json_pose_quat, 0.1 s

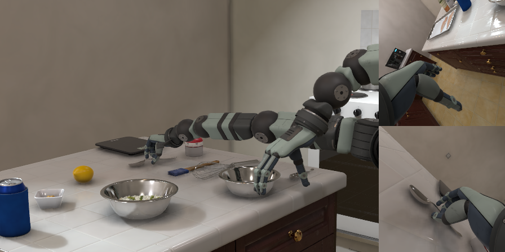R 487 -844 19, 24 -37 -90, 29 -85 43, 7, tips 13 24 105, 18 54 105, 4 34 92, -10 55 102. L 460 62 179, 0 0 -100, -100 0 0, 81, tips 13 10 103, 18 -89 104, 3 -89 105, -11 -90 102. Camera 978 1110 531, -30 -93 -20, -95 31 -2
{"right": {"position": [0.487, -0.844, 0.019], "rotation": [0.211, 0.959, 0.169, 0.088], "gripper": 0.007, "thumb": [0.013, 0.024, 0.105], "index": [0.018, 0.054, 0.105], "middle": [0.004, 0.034, 0.092], "ring": [-0.010, 0.055, 0.102]}, "left": {"position": [0.460, 0.062, 0.179], "rotation": [0.000, 0.707, -0.707, -0.001], "gripper": 0.081, "thumb": [0.013, 0.010, 0.103], "index": [0.018, -0.089, 0.104], "middle": [0.003, -0.089, 0.105], "ring": [-0.011, -0.090, 0.102]}}

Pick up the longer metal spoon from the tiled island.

{"right": {"position": [0.484, -0.836, 0.018], "rotation": [0.178, 0.966, 0.168, 0.081], "thumb": [0.012, 0.024, 0.105], "middle": [0.004, 0.033, 0.092], "ring": [-0.010, 0.054, 0.102]}}
